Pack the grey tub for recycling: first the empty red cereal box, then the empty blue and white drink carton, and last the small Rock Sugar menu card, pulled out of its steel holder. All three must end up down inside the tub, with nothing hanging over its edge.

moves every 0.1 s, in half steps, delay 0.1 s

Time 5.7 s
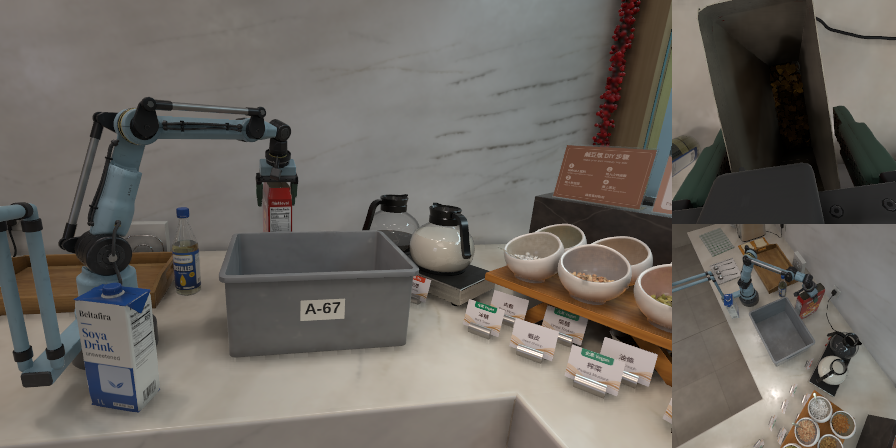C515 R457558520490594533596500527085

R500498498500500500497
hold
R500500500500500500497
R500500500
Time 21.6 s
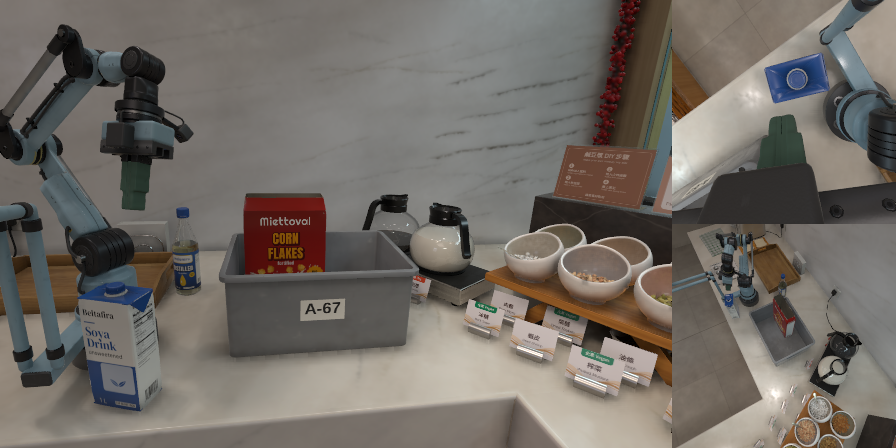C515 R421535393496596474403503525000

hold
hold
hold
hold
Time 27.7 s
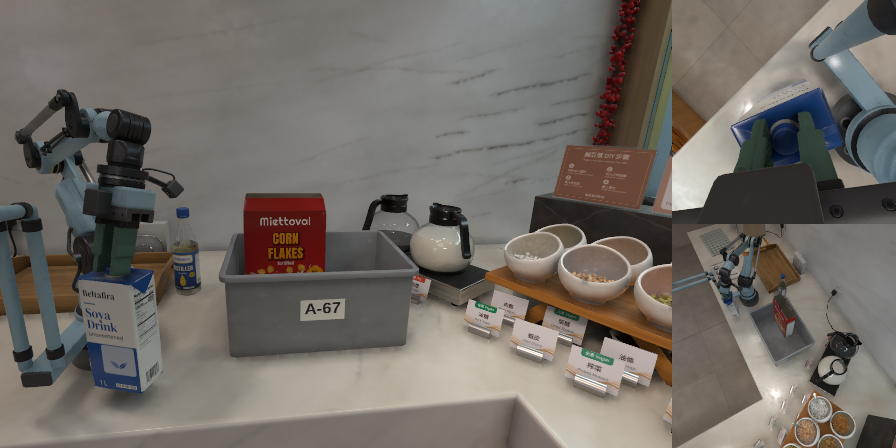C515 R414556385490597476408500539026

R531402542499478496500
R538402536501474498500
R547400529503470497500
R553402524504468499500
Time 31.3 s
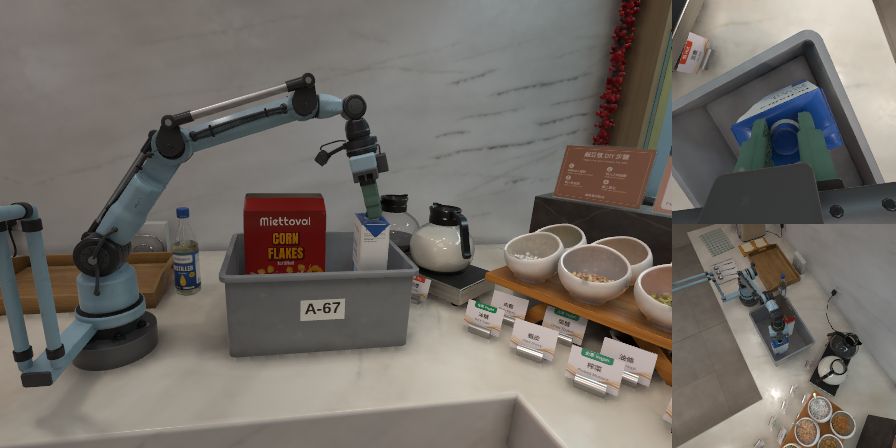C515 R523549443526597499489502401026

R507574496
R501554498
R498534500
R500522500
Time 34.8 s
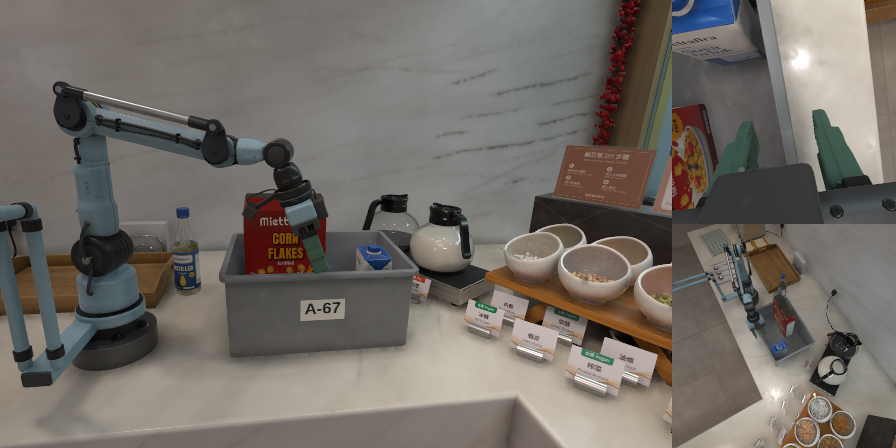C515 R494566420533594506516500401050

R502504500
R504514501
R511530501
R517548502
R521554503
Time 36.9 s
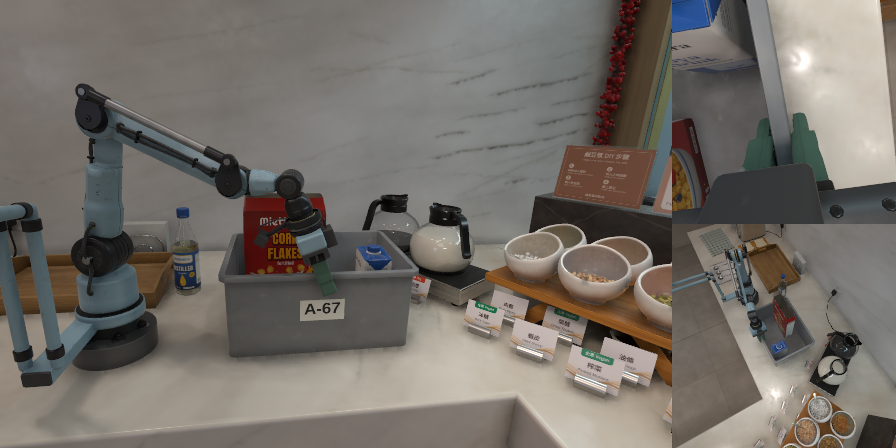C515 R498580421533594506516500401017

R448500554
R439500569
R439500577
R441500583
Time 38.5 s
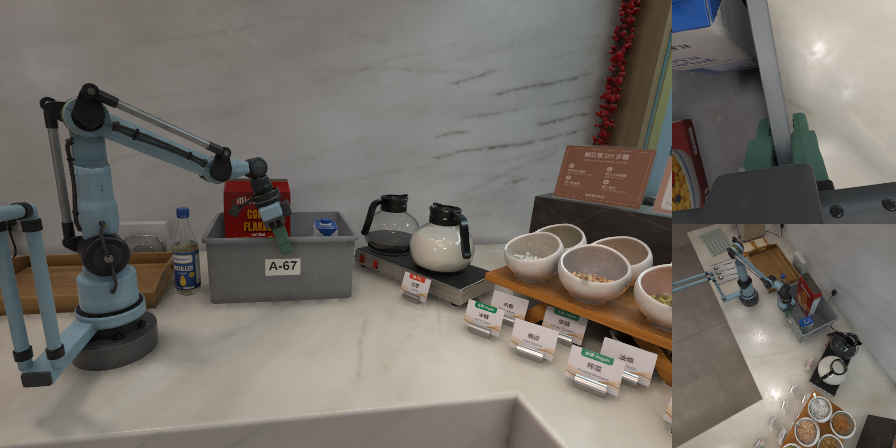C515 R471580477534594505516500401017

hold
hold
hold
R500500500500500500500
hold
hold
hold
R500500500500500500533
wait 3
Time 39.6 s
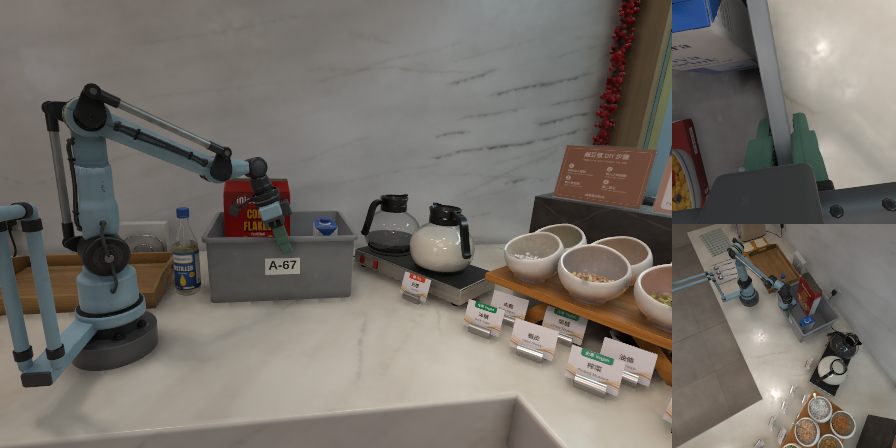C515 R470580478534594506516500401020

hold
hold
hold
hold
R496484499
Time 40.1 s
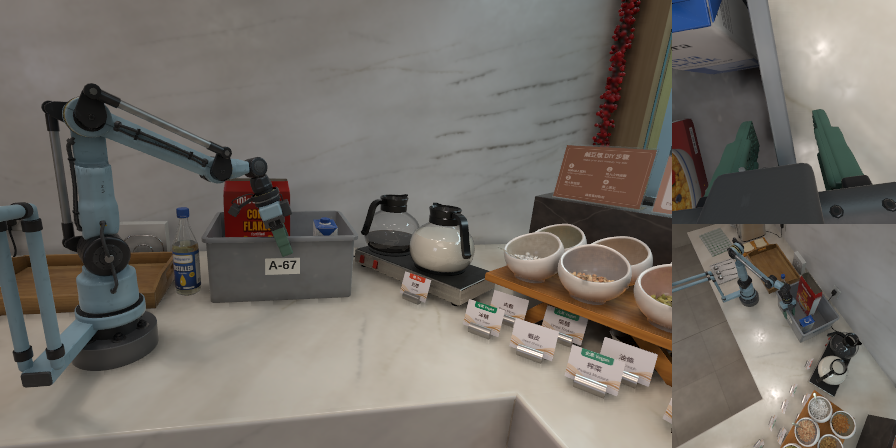C515 R470580478534594505516500401050

R489466499
R484436496500498500500
R491420490500498498500
R530426478500498494500
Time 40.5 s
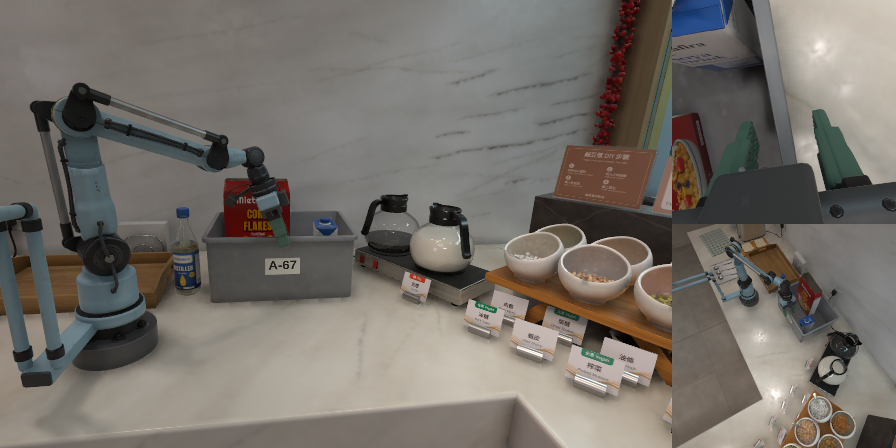C515 R468571477534594506517500401050

R572448467502496491494
R604476461501496487500
R616498460500496485500
R620516461500496484500
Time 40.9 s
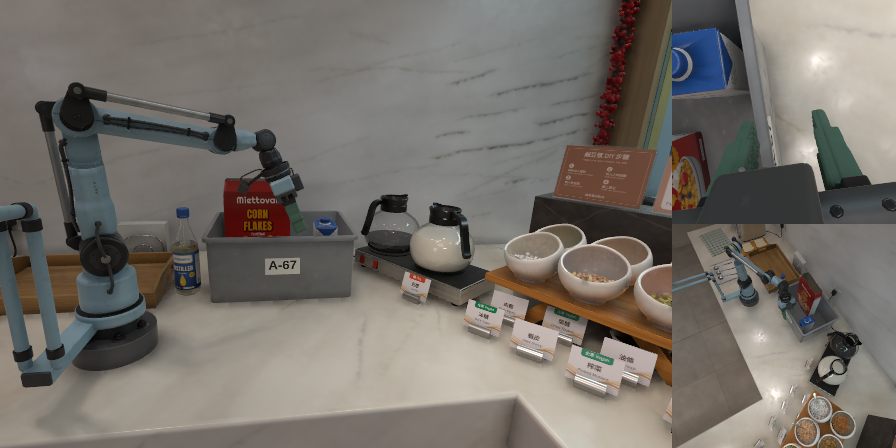C515 R482563471539592507519500402044

R619524466500496484500
R618528468498496482500
R618530470497496480500
R621532472497496478500
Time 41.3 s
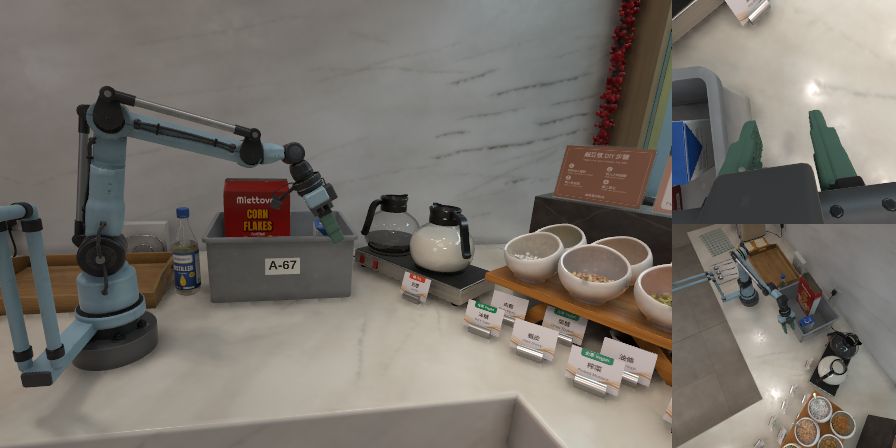C515 R505567465548587508522497402044

R621534473496498474500
R619536474495498472500
R619538474494498468500
R620538476493498465500
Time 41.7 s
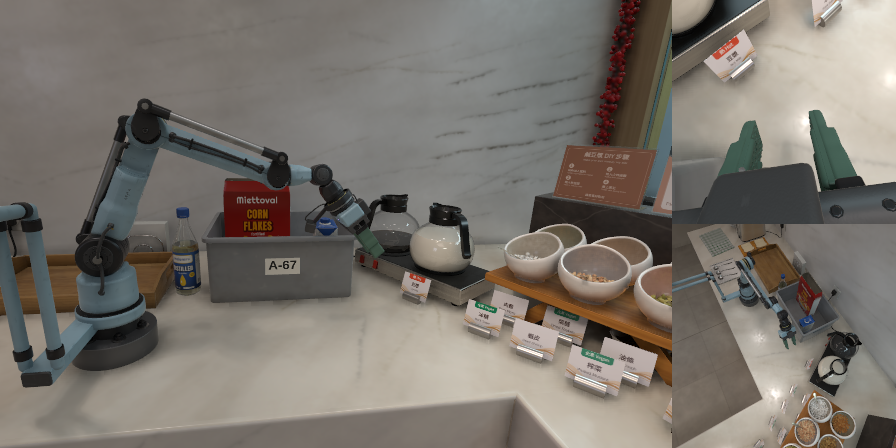C515 R528573460562578507522491403044

R618538476492500461500
R618538476492500459500
R616540479491500457500
R615546481491500457500
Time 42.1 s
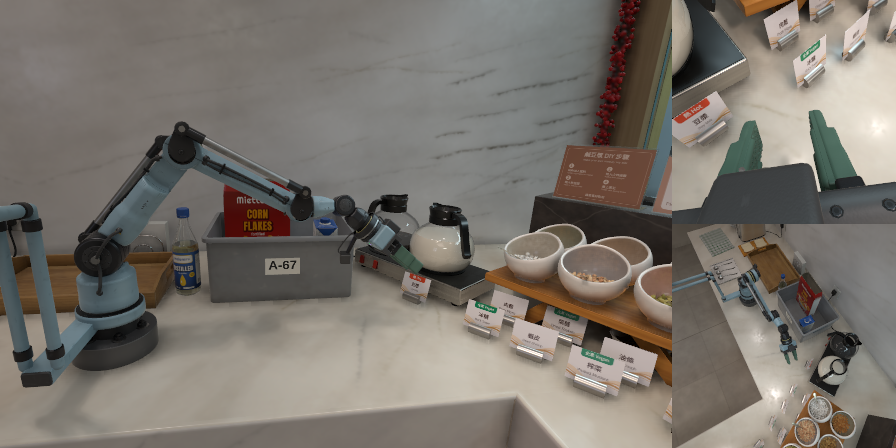C515 R551580455579561503519480404044

R608550485494502458500
R594552489494502468500
R575548493497500478500
R551538497
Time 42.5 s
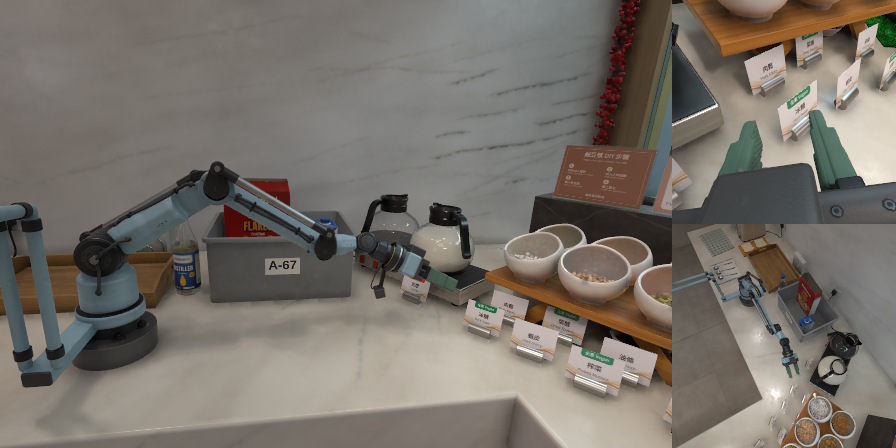C515 R570590452591541500513472405044

R529526501
R513512501500500498500
hold
hold
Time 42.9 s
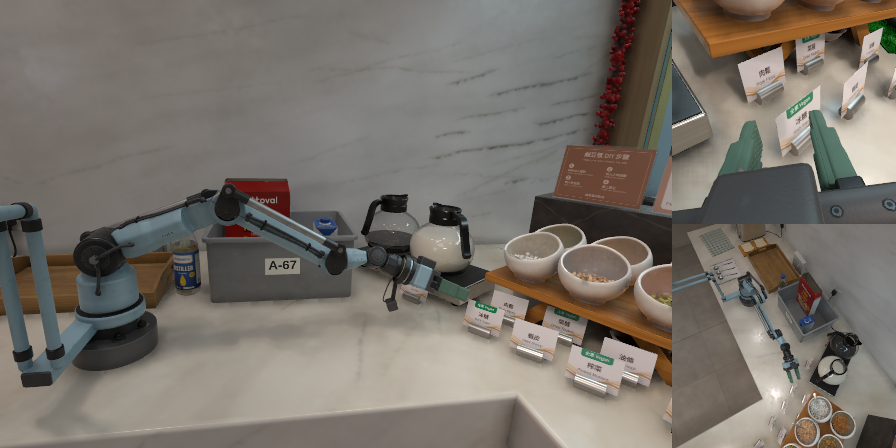C515 R576594451593537500512471405044

hold
R502506501
R509510502
R516518500
R525524500
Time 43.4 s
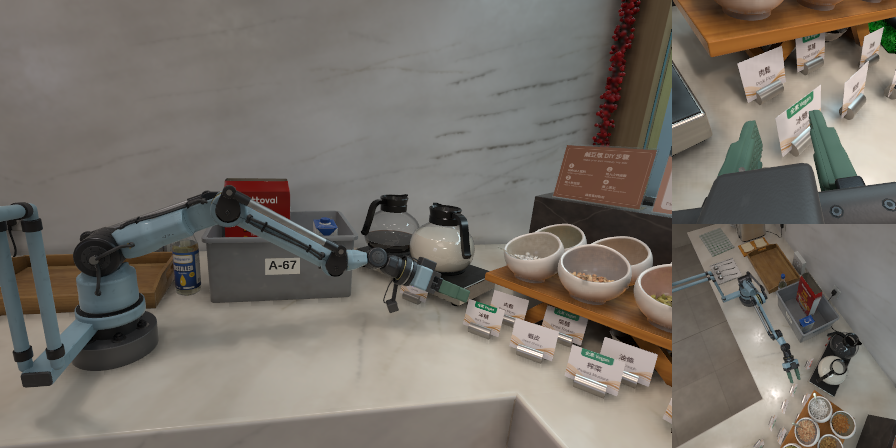C515 R576595451593537500512471405044

R527530499
R525526500
R518520499
R510512499
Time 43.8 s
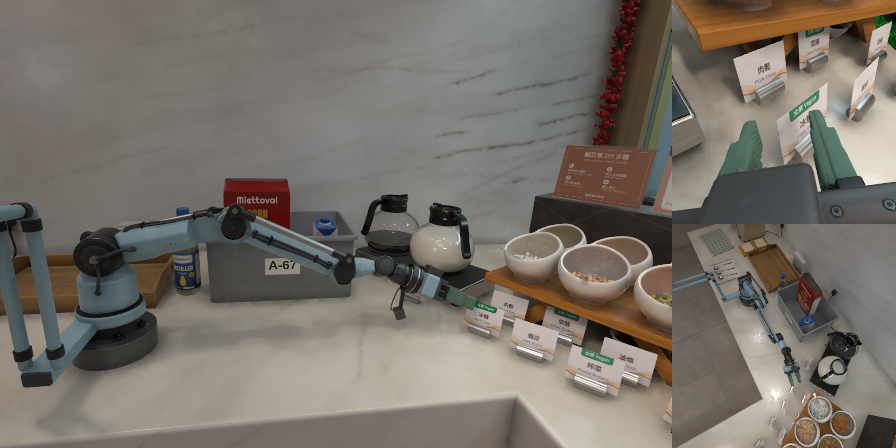C515 R581600452593537500512471405044

R504506499
hold
hold
R500500500500500500480
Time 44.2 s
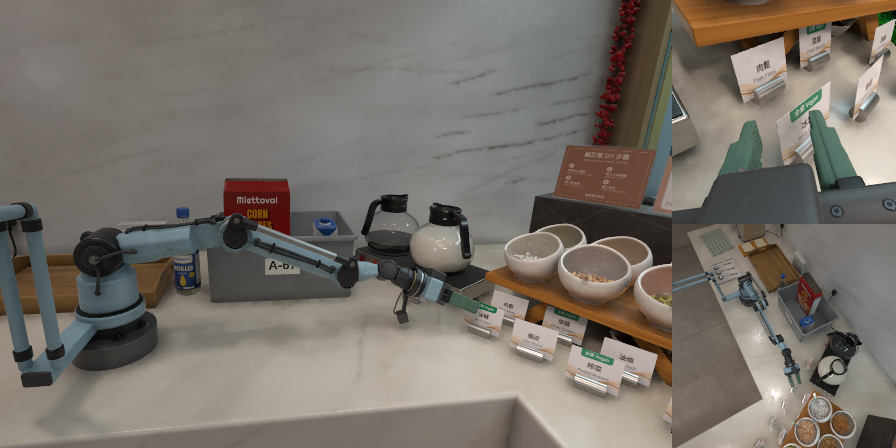C515 R583601451593537500512471405044

hold
hold
hold
hold
hold
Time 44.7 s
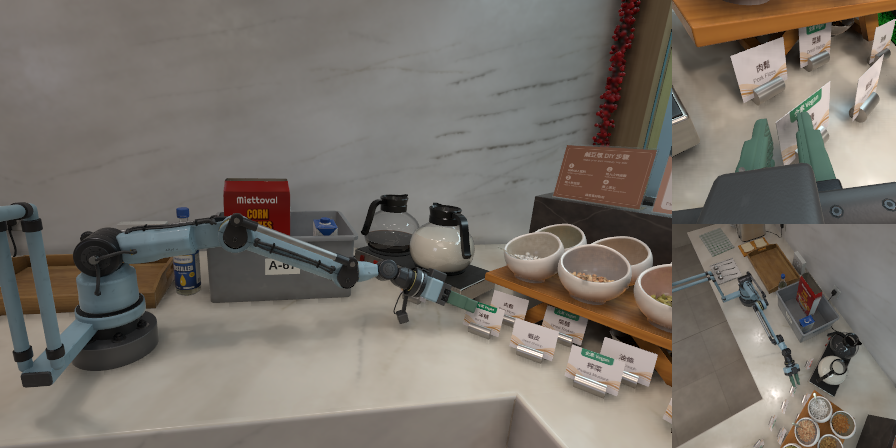C515 R583601451593537500512471405024

R500500500500500500490
hold
R500500500500500500486
hold
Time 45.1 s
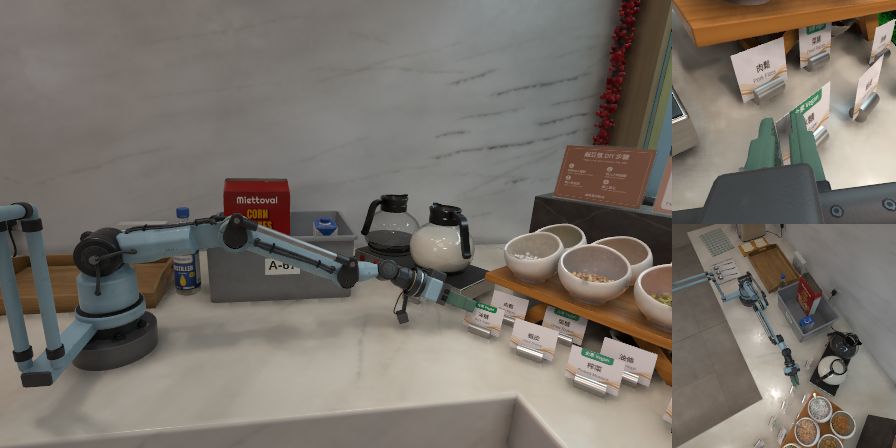C515 R583601451593537500512471405008

hold
hold
hold
hold
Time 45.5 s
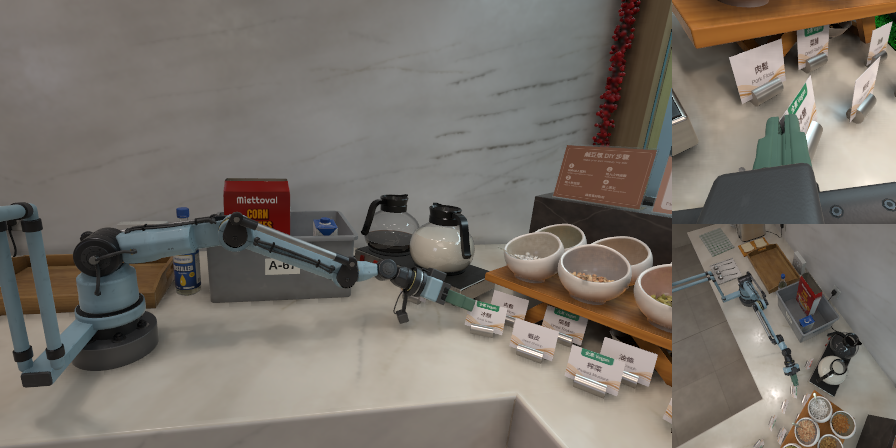C515 R583601451593536499511470405004

R499504502503502503500
R492504502503508503500
R484504500503516503500
R477504498502524501500
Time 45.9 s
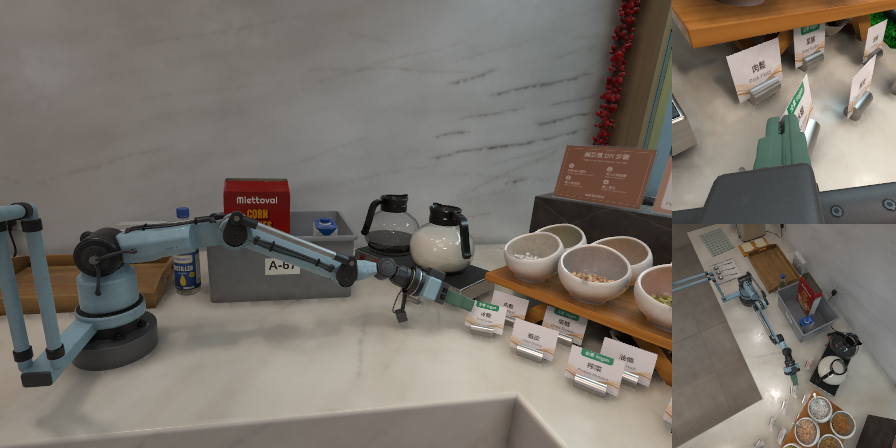C515 R582601451593537496508470405003

R472504495502528501500
R469504493502532501500
R469502491503534503500
R468502489501536504500
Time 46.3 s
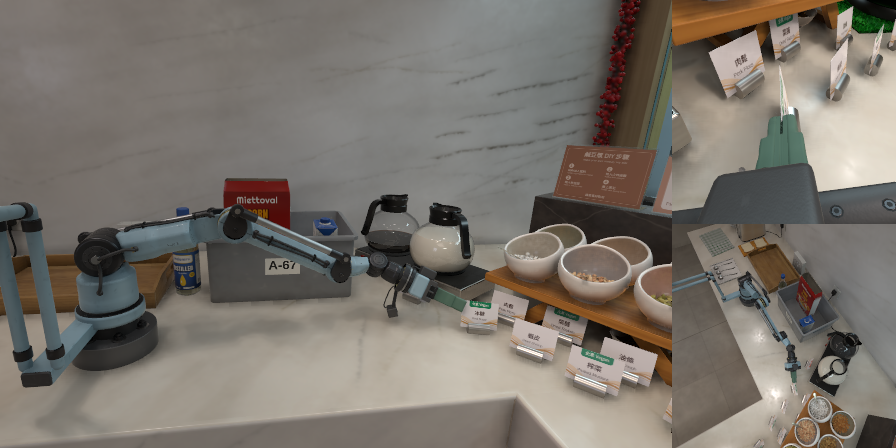C515 R577601450591536479489471405000

R468502489501536504500
R470498489500534502500
R478486493500524500500
R487476499500516500500
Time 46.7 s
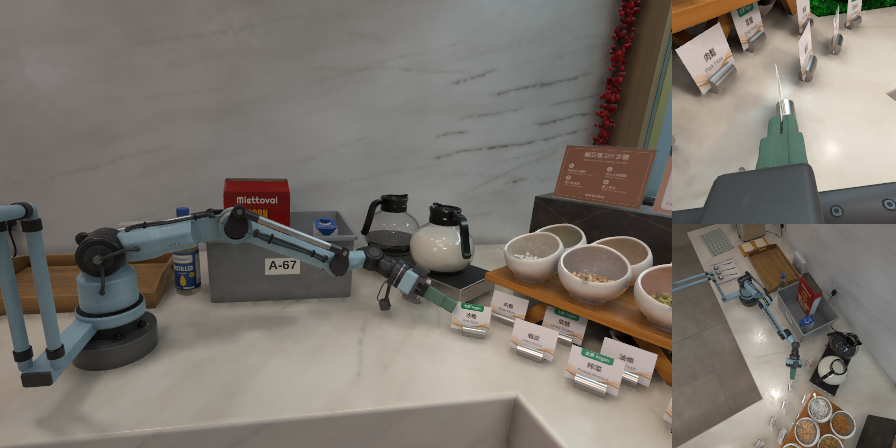C515 R571601447583537459469471409000

R493468504
R494468501
R494474500
R496482499
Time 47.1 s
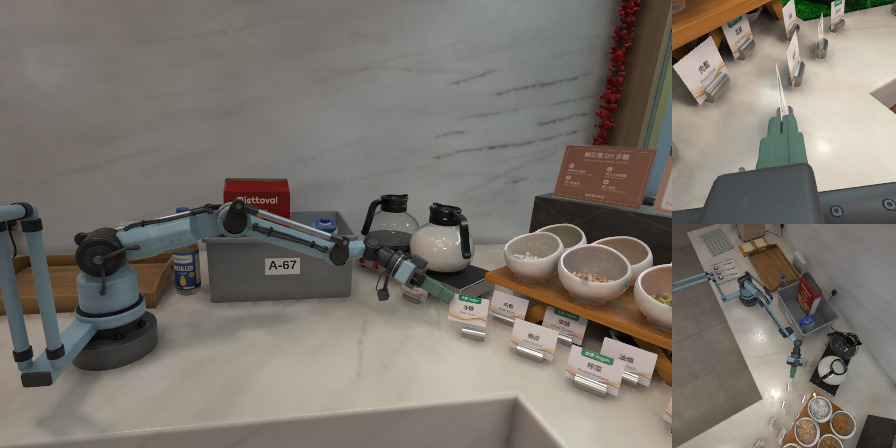C515 R569595448581537456465471411000

R498490500
hold
hold
hold
R491492498503498503500
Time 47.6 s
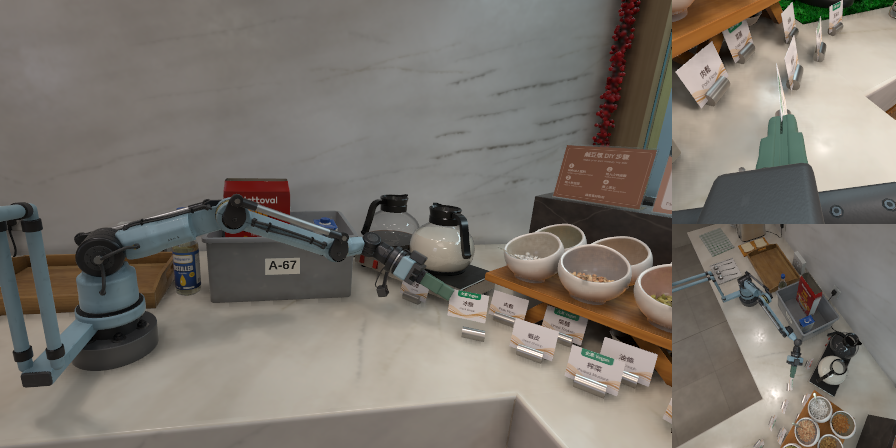C515 R569593448581537456465471411000

R481482499508496508500
R461462500515494519500
R441448505521492526500
R423434513525490533500
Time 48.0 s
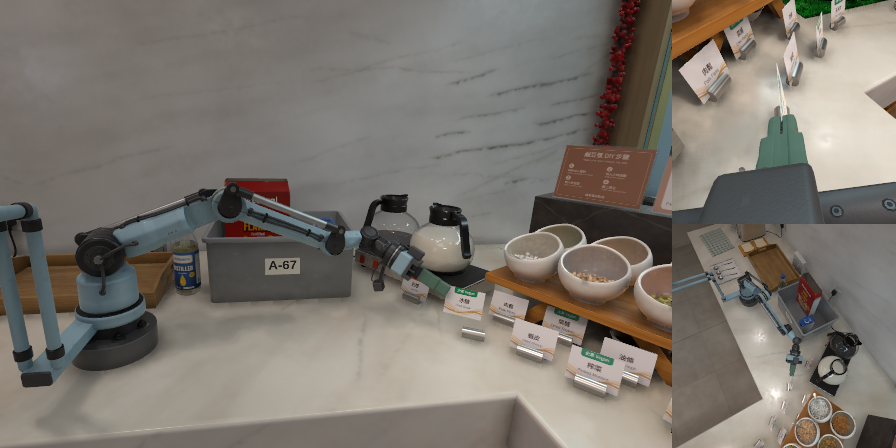C515 R565590448580544459468474409000

R413430522525488533500
R406428530523488533500
R401428533522488531500
R402432537520488530500
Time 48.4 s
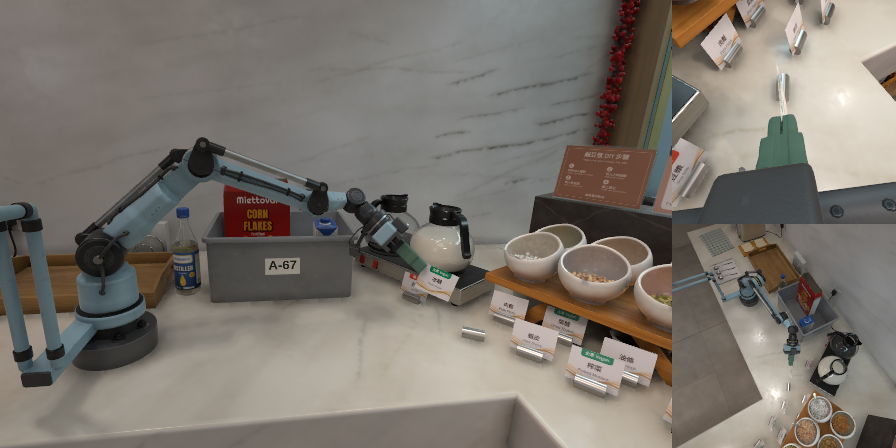C515 R549577451571565474480483404000

R400434538519490526500
R400436538516490523500
R399436540516490521500
R397440541513490519500
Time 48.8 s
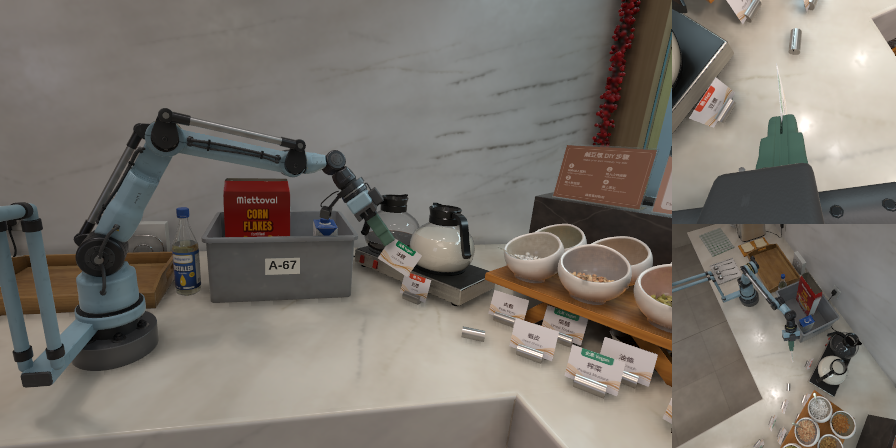C515 R530564458560579488489493401000

R397442541513490517500
R394446539510490516500
R392448540510490516500
R393452542510492514500
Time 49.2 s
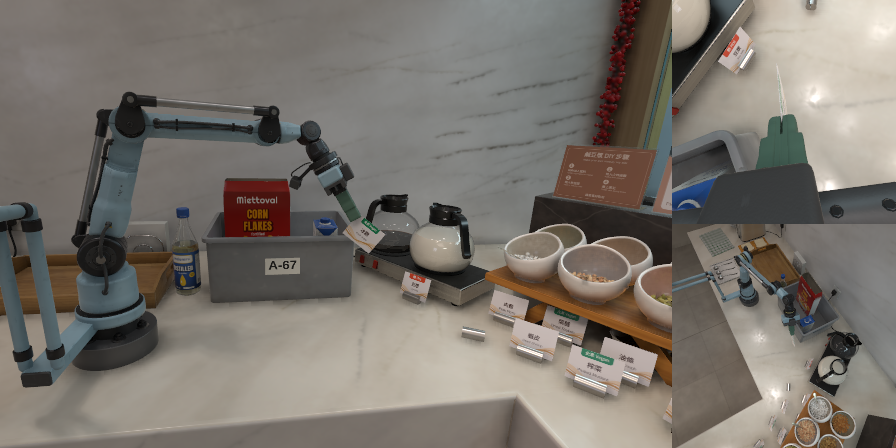C515 R510553466550586499496501400000

R391456542509492512500
R390464544509490510500
R388476547509490510500
R390496553509490512500
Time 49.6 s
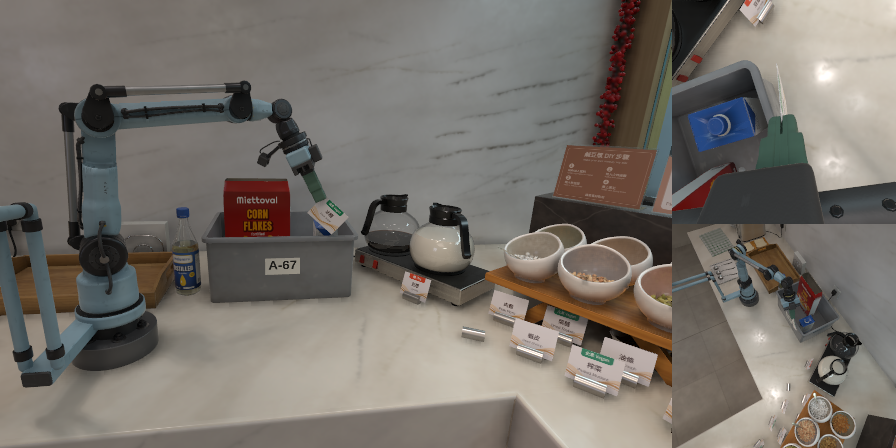C515 R489544474543590507502507400000

R395520558509490512500
R410550560509490510500
R428576559506490509500
R451594558506492507500
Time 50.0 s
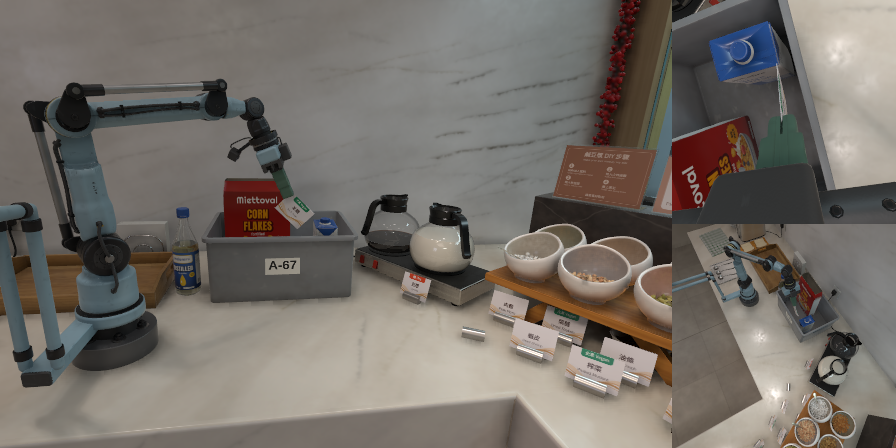C515 R469547485536592515508513401000

R469604555506492507500
R480610551505494505500
R487614545505494503500
R490610535503496503500
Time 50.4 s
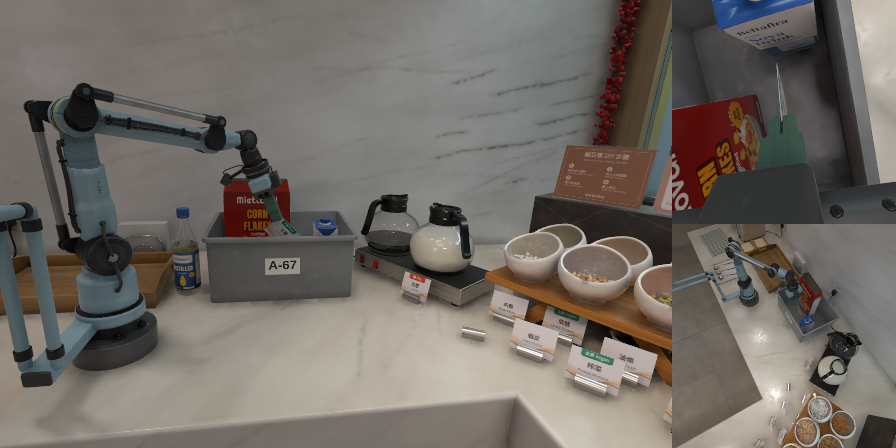C515 R461566495532593520512517402000

R496602524503496503500
R497582513
R500562506
R499538502
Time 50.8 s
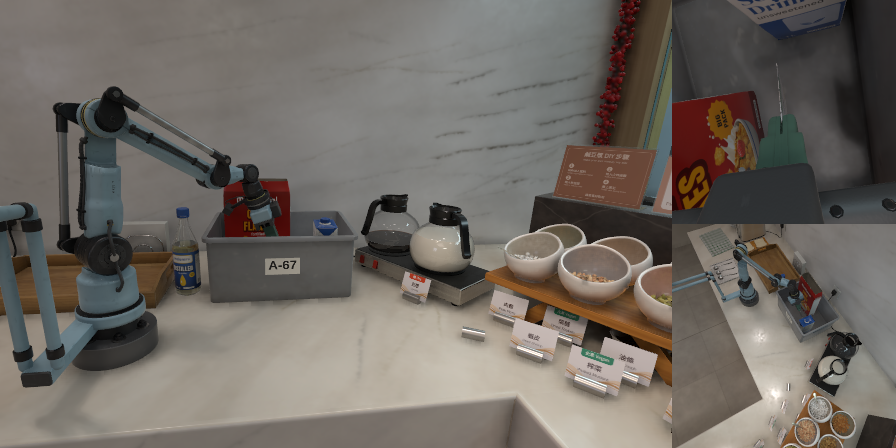C515 R460586501530593522514519403000

R500522500
R500508500
hold
R500500500
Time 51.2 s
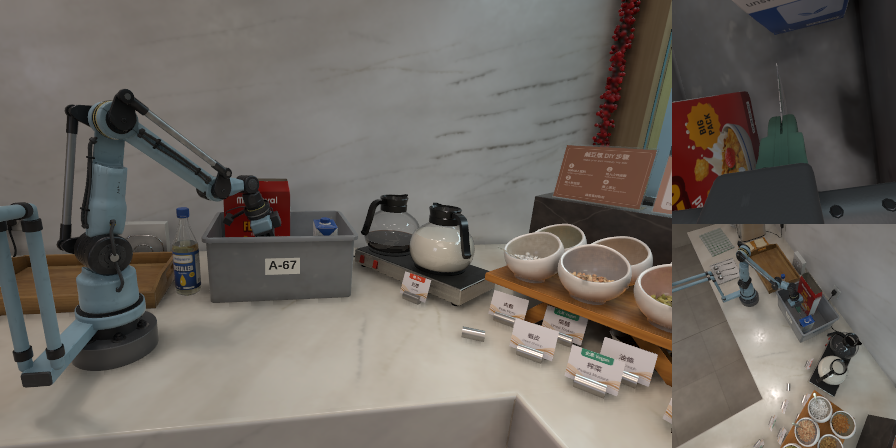C515 R460592501530593523515519403000

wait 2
R500500500500500500540
R500500500500500500540
R500500500500500500540
R500500500500500500540
R500500500500500500537
hold
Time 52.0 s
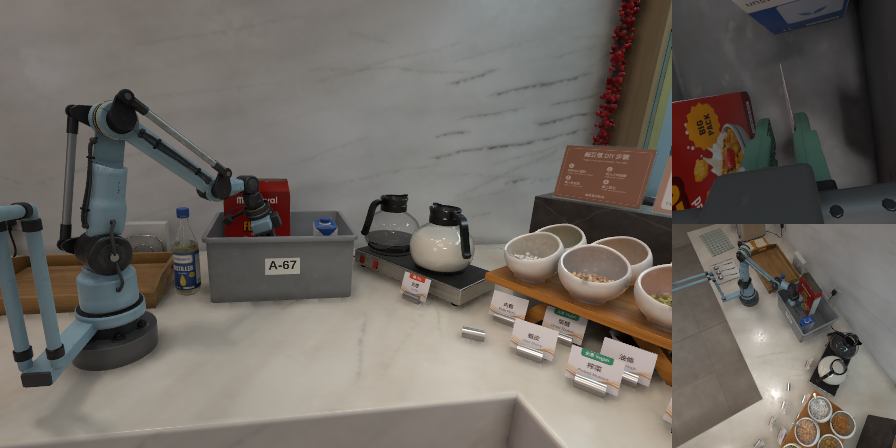C515 R460592501530593522515519403027

hold
hold
hold
hold
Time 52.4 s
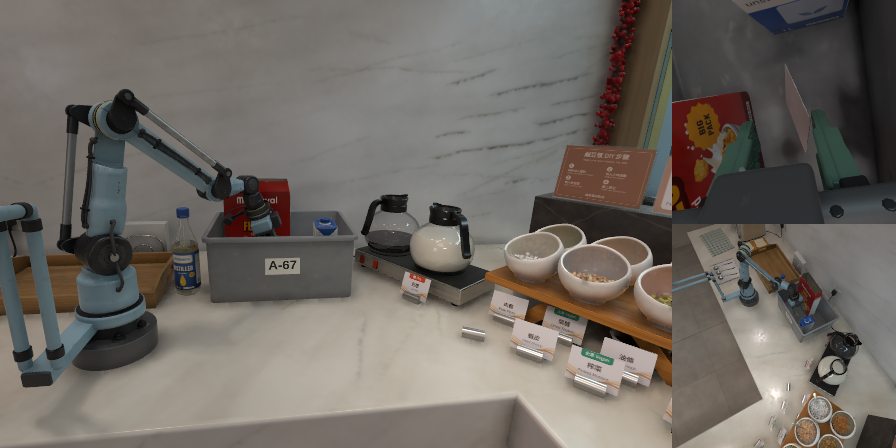C515 R460592501530593522515519403050

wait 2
R500486500
R500470500
R499444496
R499422490498500499500
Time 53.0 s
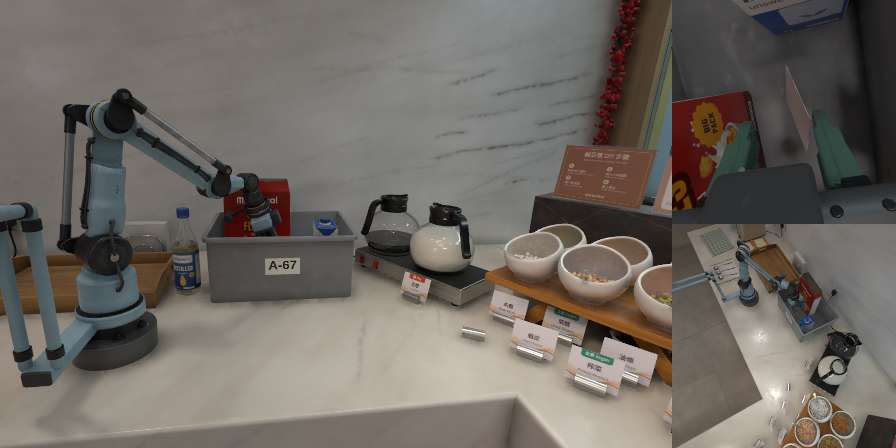C515 R460589501530593522515519403050

R502406475493500498500
R504402458489498497500
R508408434484498496500
R510424419482500494500
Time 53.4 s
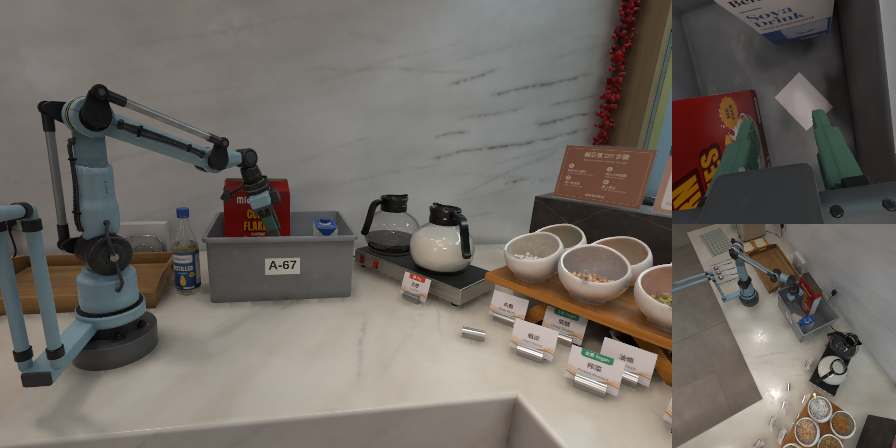C515 R460572497531593519515515402050

R519456411480500495500
R522490416483500496500
R522514439487500497500
R516524467
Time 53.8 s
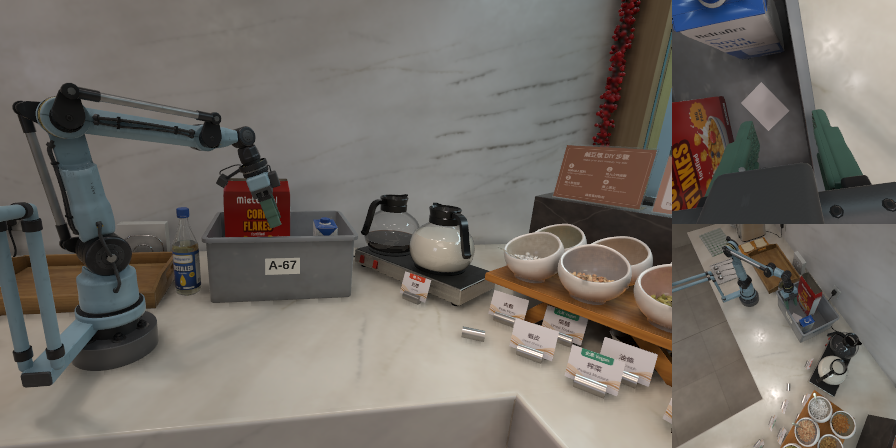C515 R463563481533594508516503401050

R510518489
hold
hold
hold
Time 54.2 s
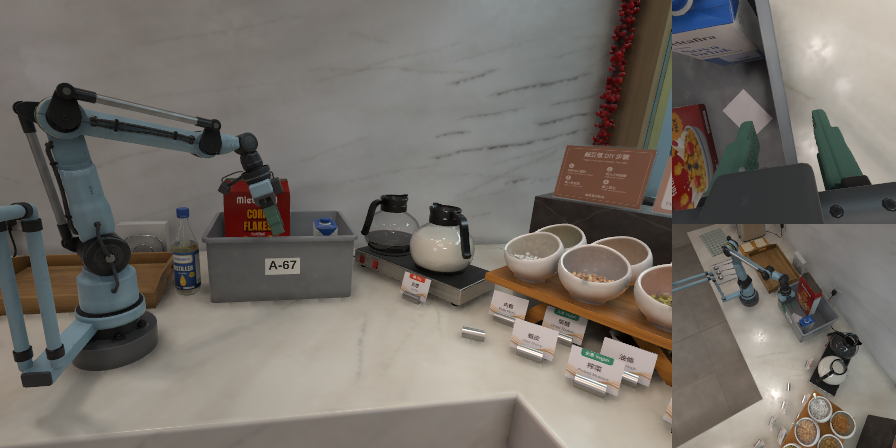C515 R465566477534594506516500401050

R504510501
R509522502
R515542502
R519554503
R519552503
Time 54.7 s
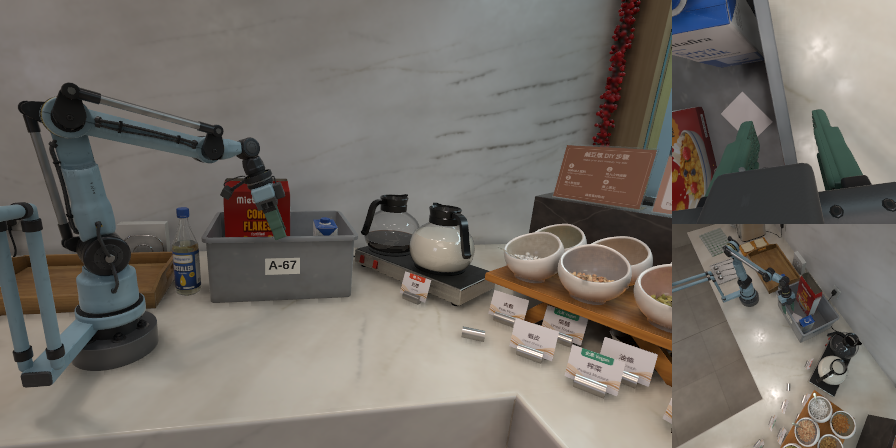C515 R467570477534594506516500401050

R515542502500500500480
R509530502
R506518500
hold
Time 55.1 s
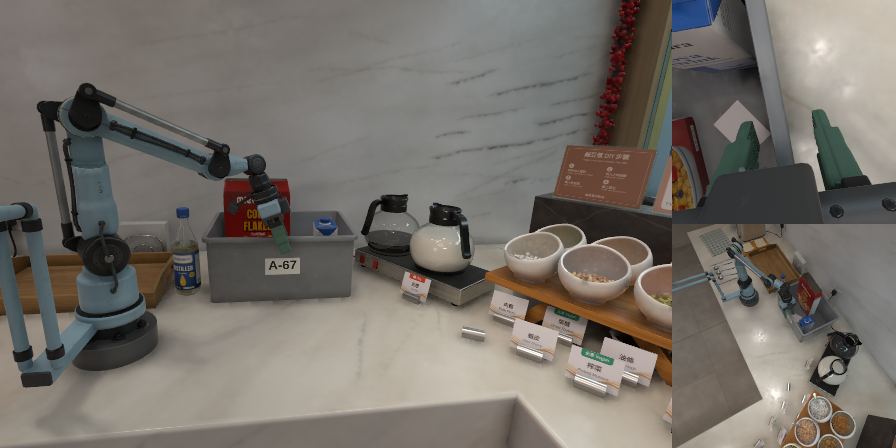C515 R470579477534594506516500401047

hold
hold
R500500500500500500470
hold
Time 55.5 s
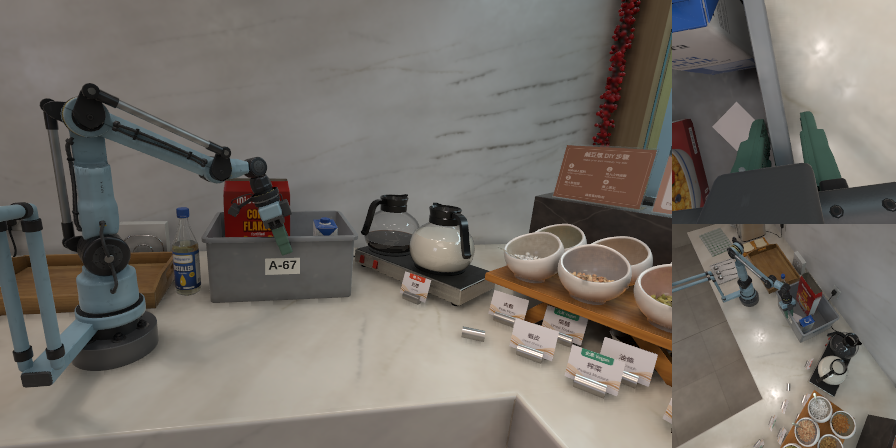C515 R470580477534594506516500401030

hold
hold
hold
hold
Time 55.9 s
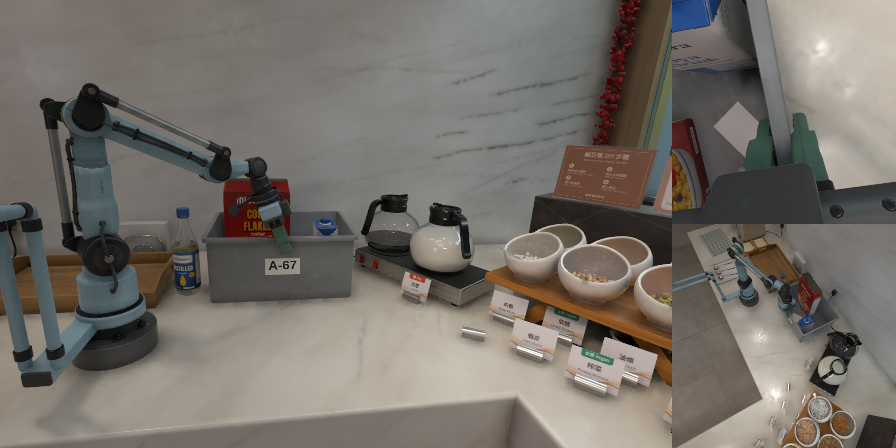C515 R470580478534594506516500401017

hold
R501500487
R503500472
R510500448
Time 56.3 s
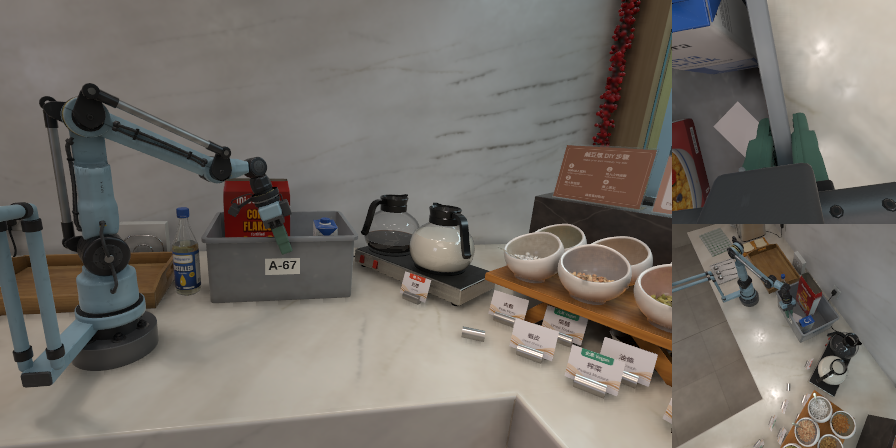C515 R470580477534594506516500401017

R513500429
R519500411
R521500404
R527500402
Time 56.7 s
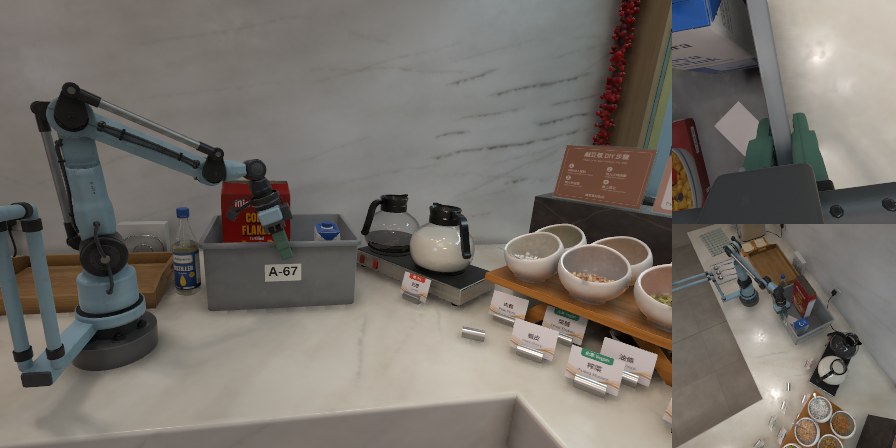C515 R472580465534594507517501401017

R529500404
R536500406
R541500409
R548500414
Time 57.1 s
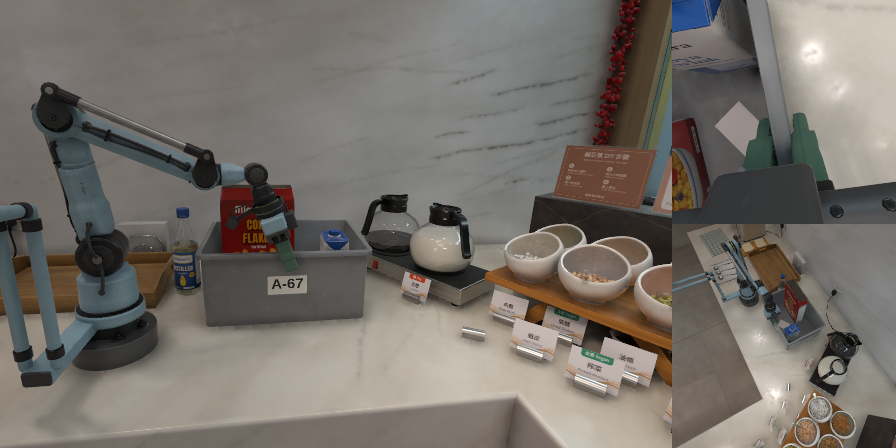C515 R478580447534594507517501401017

R553500416
R560500419
R563500424
R559500438
